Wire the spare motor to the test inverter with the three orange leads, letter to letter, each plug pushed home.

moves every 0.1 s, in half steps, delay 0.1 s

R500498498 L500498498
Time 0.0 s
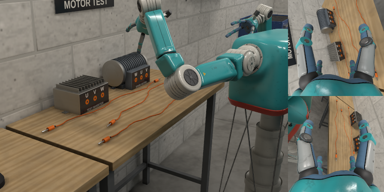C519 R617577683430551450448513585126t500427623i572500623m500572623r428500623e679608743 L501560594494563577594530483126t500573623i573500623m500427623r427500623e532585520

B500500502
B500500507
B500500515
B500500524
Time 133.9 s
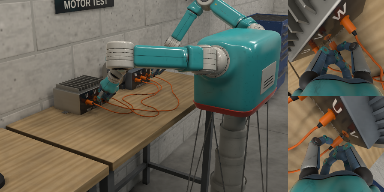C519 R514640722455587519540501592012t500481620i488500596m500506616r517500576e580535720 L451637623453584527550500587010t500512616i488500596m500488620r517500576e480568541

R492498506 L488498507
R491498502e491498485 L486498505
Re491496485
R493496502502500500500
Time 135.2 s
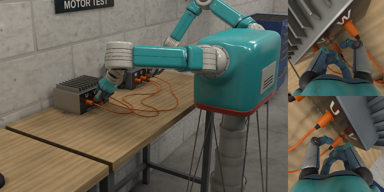C519 R513640723455587519540500592012t500481620i488500596m500506616r517500576e579534718 L449637625452584527550500587025t500523617i488500596m500485618r517500576e480569541

Lt500495499m500494505
Lt500493499m500498504
hold
Lt500498500
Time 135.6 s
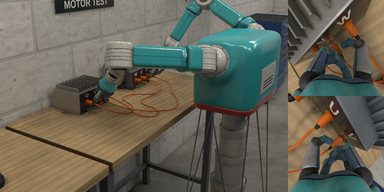C519 R513640723455587519540500592012t500481619i488500596m500506616r517500576e579534718 L449637624452584527550500587032t500521615i488500596m500476623r517500576e480569541

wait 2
Rt500488500m500509500
Rt500486499m500508499
Rm500509499
Rm500513504 Lt500500501
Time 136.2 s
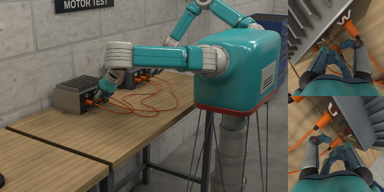C519 R512640723455587520540500592027t500471619i488500596m500511614r517500576e579535718 L449638625453584527550500587030t500520615i488500596m500477623r517500576e480569541

Rm500512507
Rm500506505
Rm500503504
Rm500501503 Lt500501501
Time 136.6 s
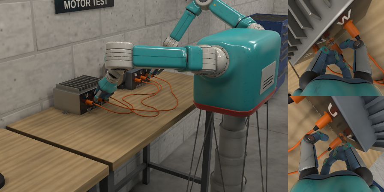C519 R512640723455587520540500592042t500467619i488500596m500523622r517500576e579535718 L449637625452584527550500587030t500520616i488500596m500477623r517500576e480569541

hold
hold
R510498492501510502500 L510498492500502500500
R518498486503518505500 L520498484500504500500t500501501
R520498486503520505500 L521498481500504500500
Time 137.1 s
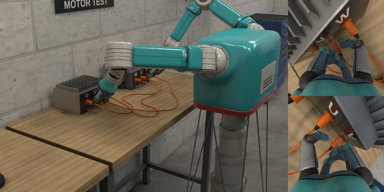C519 R513640722455587522544500590043t500467619i488500596m500523623r517500576e579535719 L450638624453584528550500586031t500521617i488500596m500477623r517500576e480569541

R515498489503516505500 L516498485500504500500t500501501
R508498494 L508498492t500501501
Lt500501501
Lt500501501
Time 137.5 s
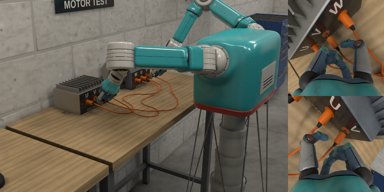C519 R515640721455585528552500585043t500467619i488500596m500523623r517500576e580535720 L453638621453584529552500585033t500523619i488500596m500477623r517500576e481568537

Lt500501501
Lt500491501m500509500
Lt500486501m500513497
Lt500488501m500515495
Lt500493501m500515493
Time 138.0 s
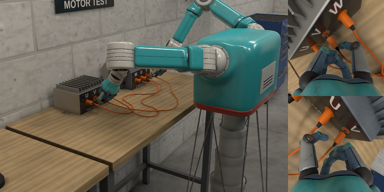C519 R515640721455585528552500585043t500467619i488500596m500523623r517500576e580535720 L453638621453584529552500585012t500513621i488500596m500487621r517500576e481568537

Lt500489498m500514494
L500498498t500485493m500513494
L498498500500500500500t500484490m500513494
L498498500t500490494m500514491
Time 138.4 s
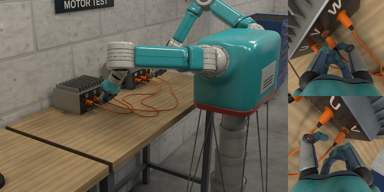C519 R516640721455585528552500585043t500467619i488500596m500523623r517500576e580535720 L454638621454584529553500585002t500510623i488500596m500494619r517500576e481568537

Lt500495496m500515491
Lt500500498
Lt500504499
Lt500504499
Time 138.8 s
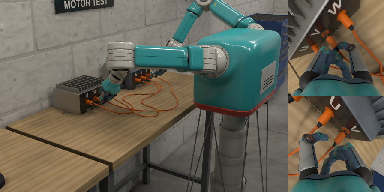C519 R515640721455585528552500585043t500467619i488500596m500523623r517500576e580535720 L453638621454584529553500585002t500514623i488500596m500498617r517500576e481568538

hold
Rt500496502m500491501 Lt500497498
Rt500514501m500487497 Lm500510493
Rt500515504m500485495 Lt500494497m500510492
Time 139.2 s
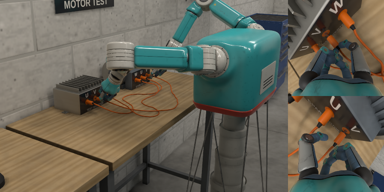C519 R515640721455585528552500585037t500468620i488500596m500518623r517500576e580535720 L453638621454584528552500585003t500517622i488500596m500501616r517500576e481568537

Rt500516503m500484493 Lm500511492
Rt500515500m500486493 Lm500512491
Rt500510500m500487494
Rt500506500m500488493
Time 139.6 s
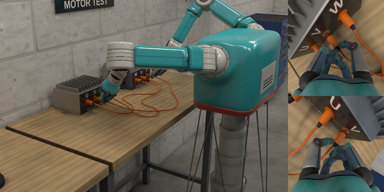C519 R516640720455585528552500585004t500486623i488500596m500503617r517500576e580535720 L453638621454584528552500585002t500517622i488500596m500501616r517500576e481568537

Rt500510497m500487492
Rt500515492m500487491
Rt500517490
Rt500515491
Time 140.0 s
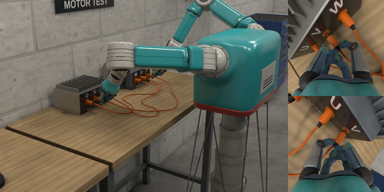C519 R516640720455585528552500585001t500488624i488500596m500502617r517500576e580535720 L453638621454584528552500585002t500517622i488500596m500501616r517500576e481568537

Rt500512493
Rt500509495
hold
R493496504 L497496505
R486496507 L490496508
R479496511 L485496511
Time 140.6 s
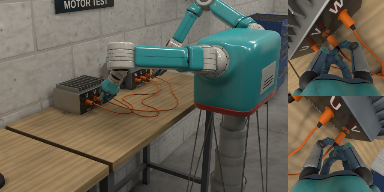C519 R515640720455585527552500585001t500487623i488500596m500502617r517500576e579536719 L453638621454584528552500585002t500517622i488500596m500501616r517500576e481568538

R473496516 L480498514
R469496519t500504497 L475498519
R467496519t500502497 L470496521
R471496516t500500498 L467494525
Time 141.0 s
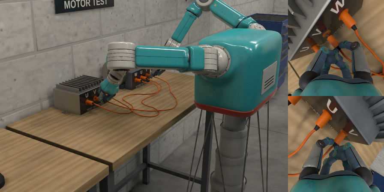C519 R513640722456585527552500585002t500486623i488500596m500501616r517500576e578536718 L452638621455585528553500585002t500517622i488500596m500502615r517500576e481569539

Rt500502497 L465496526e494496523
Rt500504497 L474498520e495494519
Le498498510
hold
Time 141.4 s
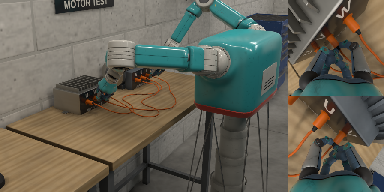C519 R513641723456586527552499585002t500485622i488500596m500500615r517500576e578537718 L449638622454585528553500585002t500517621i488500596m500501615r517500576e480568540

hold
hold
R483494504 L488496514
R490494500 L496496509
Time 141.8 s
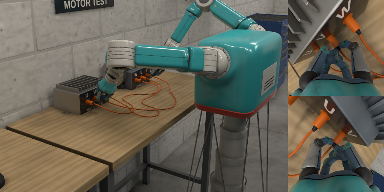C519 R513641723456586527552499585002t500485622i488500596m500500615r517500576e578537718 L450638622454584528553500585002t500517621i488500596m500501615r517500576e480568540

R497494497 L501496504
R502494492 L508496502
R502494492
hold
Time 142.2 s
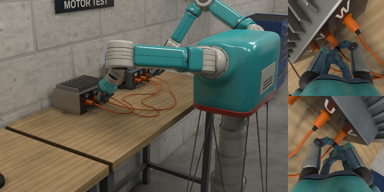C519 R513640722455585528552499585002t500485622i488500596m500500616r517500576e579536719 L450638622453584528552500585002t500517622i488500596m500501616r517500576e481567539

L506498501
hold
Rt500504497 Lt500507501m500492506
Lt500515500m500490502
Lm500491501
Rt500504496 L502498499m500491500
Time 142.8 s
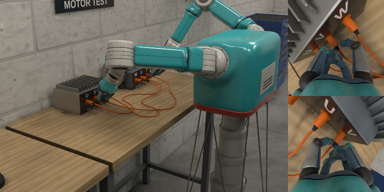C519 R513640722455585528552499585002t500484622i488500596m500500616r517500576e579536719 L450638623454584529553500585017t500526622i488500596m500495619r517500576e481567539

Lm500490501
Lm500487504
Lm500485504
Lm500485504
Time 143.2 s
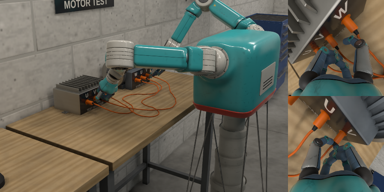C519 R513640722455585528553499585003t500484621i488500596m500500616r517500576e579536719 L450638623454584529553500585034t500531622i488500596m500483620r517500576e481568539

Lm500489502
hold
hold
hold
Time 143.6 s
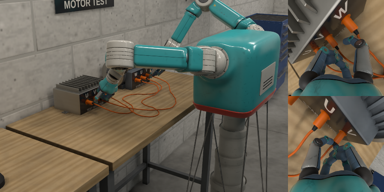C519 R513640722455585528553499585003t500484621i488500596m500500616r517500576e579536719 L450638623454584529553500585048t500531622i488500596m500470623r517500576e481568539

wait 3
Rt500486500m500512504
Rm500509501
Rt500487500m500509500
Rm500509500
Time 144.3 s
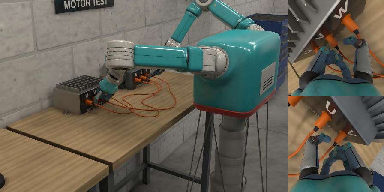C519 R513640722455585528552500585021t500472621i488500596m500507617r517500576e579536719 L450638622454584529553500585048t500531622i488500596m500470623r517500576e481568539

Rm500513504 L502498499
Rm500516506
Rm500517505
hold
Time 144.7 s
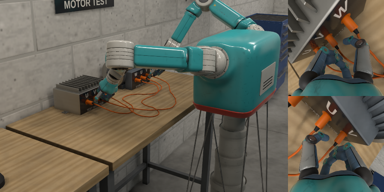C519 R513640722455585528552500585038t500469620i488500596m500520621r517500576e579536719 L451638622454584529553500585048t500531622i488500596m500470623r517500576e481568539

hold
hold
R502496499 L502494499
R507490498 L505488497
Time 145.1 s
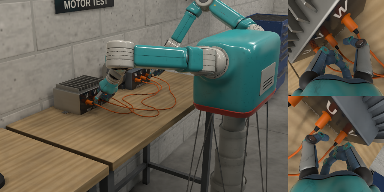C519 R513640722455585528552500585047t500469620i488500596m500529623r517500576e579536719 L451638622454584529553500585048t500531622i488500596m500470623r517500576e481568539

R515474491 L513474491
R524456485 L522458485
R531438481 L531438481
R536426478 L539426477
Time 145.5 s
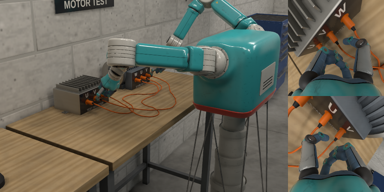C519 R517634720455585528552500585047t500469620i488500596m500530623r517500576e582531718 L454632620454584529552500585048t500531622i488500596m500470623r517500576e482565536

R539422477 L541422477
R541420477e553438484 L539422477
R538424479e555448493 L536426478
R534430480e557466510 L534430480
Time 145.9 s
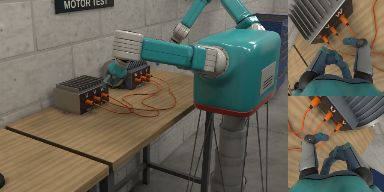C519 R525617715455585528552500585047t500469620i488500596m500530623r517500576e593518714 L462615615454584529553500585048t500531622i488500596m500470623r517500576e487557529

R525450483e545486517 L527450484
R515468489e530494513 L515468489
R507484496e515498508 L505484495
L502494499
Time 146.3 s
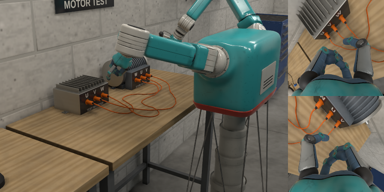C519 R529608712455585527552500585047t500469620i488500596m500530623r517500576e603513716 L467606612454584529553500585048t500531622i488500596m500470623r517500576e491553525

hold
hold
hold
hold
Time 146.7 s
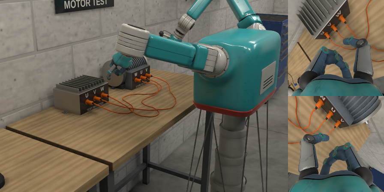C519 R530608712455585527552500585047t500469620i488500596m500530623r517500576e603513717 L467606612454584529553500585048t500531622i488500596m500470623r517500576e491553525

hold
L500496500
hold
hold
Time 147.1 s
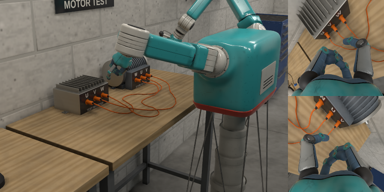C519 R529608712455585528552500585047t500469620i488500596m500530623r517500576e603513717 L467606612454584529553500585048t500531622i488500596m500470623r517500576e491553525

hold
hold
hold
hold
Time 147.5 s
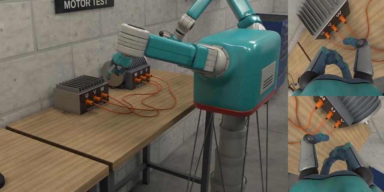C519 R529608712455585528552500585047t500469620i488500596m500530623r517500576e603513717 L467606612454584529553500585048t500531622i488500596m500470623r517500576e491553525

done
